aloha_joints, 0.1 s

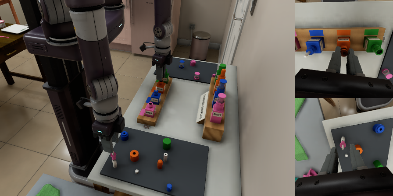R joints 42 31 43 98 0 8 -41, 296 -399 117, 0 0 -100, 1 100 0, 31. L joints -26 38 37 100 3 5 11, 347 47 104, 0 -1 -100, 21 98 0, 18. Torso joints 895. Base. Camera 524 -780 646, -22 75 -62, 96 29 1
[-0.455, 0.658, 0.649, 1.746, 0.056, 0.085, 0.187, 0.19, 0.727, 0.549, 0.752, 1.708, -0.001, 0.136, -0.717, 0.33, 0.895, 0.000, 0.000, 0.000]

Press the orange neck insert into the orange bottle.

[-0.456, 0.696, 0.655, 1.714, 0.064, 0.071, 0.180, 0.11, 0.729, 0.613, 0.760, 1.658, -0.001, 0.113, -0.720, 0.33, 0.895, 0.000, 0.000, 0.000]
